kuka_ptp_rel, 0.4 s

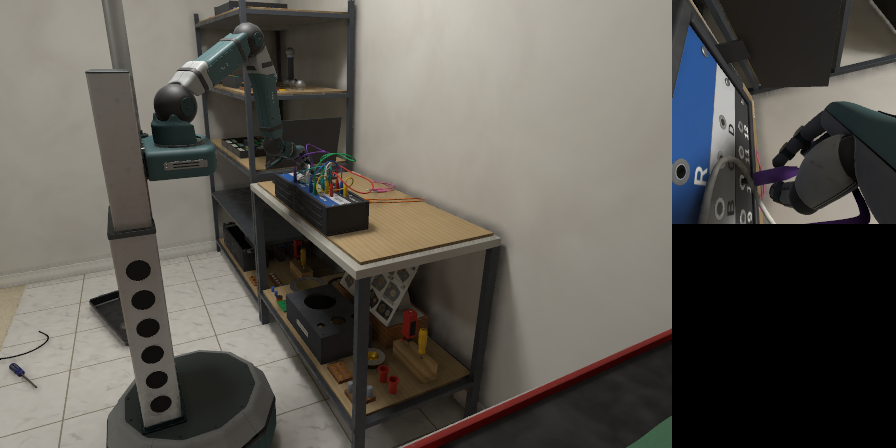R joints -29 52 119 -59 -36, 574 280 931, 66 -3 -75, 47 80 38, 4, tips 7 34 123, 18 62 125, 6 45 63. Torso joints 734. Base. Camera -73 -1338 1339, 40 85 -35, 91 -42 0

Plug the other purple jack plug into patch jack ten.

PTP_REL {A1 -0.03, A2 -4.22, A3 1.32, A4 4.74, A5 -1.01}
GRIP(6.2)
SET_thumb({thumb_x 5.6, thumb_y -1.6, thumb_z 1.1})
SET_index({index_x -2.1, index_y 0.6, index_z 0.0})
SET_middle({middle_x 0.0, middle_y -1.5, middle_z 5.7})
